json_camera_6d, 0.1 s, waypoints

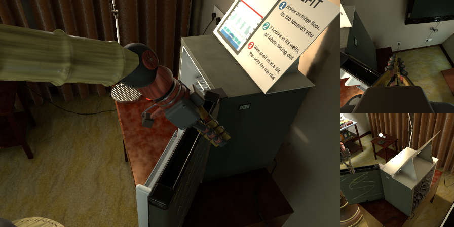R 119 61 642, 65 54 54, 11 63 -77, 0. Base. Camera 1780, 5 -72 -69
{"arm": {"position": [0.119, 0.061, 0.642], "rotation": [0.751, -0.559, -0.352, 0.110, 0.631, -0.768], "gripper": 0.000}, "base": [0.000, 0.000, 0.000]}

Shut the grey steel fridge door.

{"arm": {"position": [0.128, 0.099, 0.638], "rotation": [0.758, -0.537, -0.371, 0.088, 0.648, -0.757], "gripper": 0.000}, "base": [0.000, 0.000, 0.000]}
